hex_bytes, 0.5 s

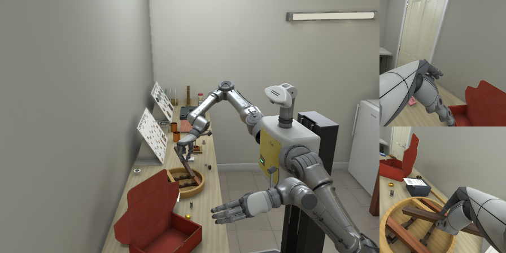R -47 822 1564, -13 94 -31, -82 -27 -50, 7, tips 16 34 134, 17 65 136, 7 48 68, -11 46 61. L 104 640 873, -78 50 36, 55 28 79, 104, tips 9 10 133, 25 -112 135, 6 -113 135, -11 -113 131. Base. Camera 948, -1 37 93, 100 2 0

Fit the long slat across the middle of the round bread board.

8D3957A3099BAE8AC1FFF8007A681B7F586281B8008008008008008007FD7FE7FE800800800000800800800800800800800800800800800800800800800
